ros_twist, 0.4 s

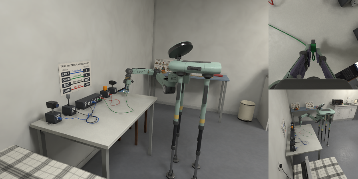R 736 10 69, 9 14 -99, 83 -56 0, 15. Base. Camera -107 1749 598, 38 -89 -25, -92 -39 2

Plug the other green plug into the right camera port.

twist: {linear: {x: 0.064, y: -0.047, z: 0.000}, angular: {x: 0.02, y: -0.04, z: -0.74}}
gripper: {position: 0.008}
cmd_vel: {linear: {x: 0.000, y: 0.000}, angular: {z: 0.000}}
